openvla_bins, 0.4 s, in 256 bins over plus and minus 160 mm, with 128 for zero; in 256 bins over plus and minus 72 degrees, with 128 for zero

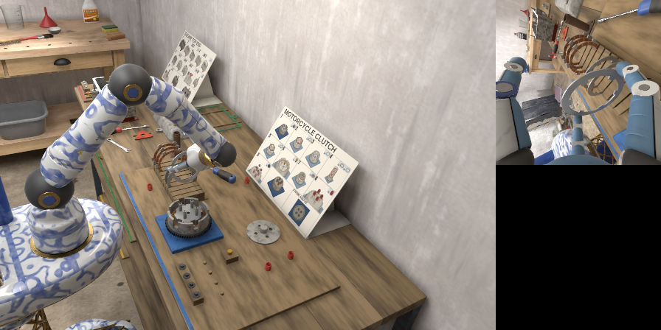R -206 -24 1350, -55 2 84, 8 100 2, 137, tips 0 -88 143, 62 34 149, -61 34 149. Base. Camera 919, 7 -83 -56

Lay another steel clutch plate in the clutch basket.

129 123 107 112 129 103 219 128 128 128 128 128 128 128 128 128 128 128 128
